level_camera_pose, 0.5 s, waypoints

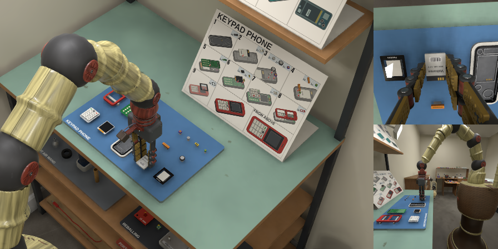R -73 1461 1110, 0 100 0, -73 0 69, 33. Camera 1502, 3 76 65, 100 -3 0
R482865527500600500427500569033

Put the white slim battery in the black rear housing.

R481862529500600500427500569029
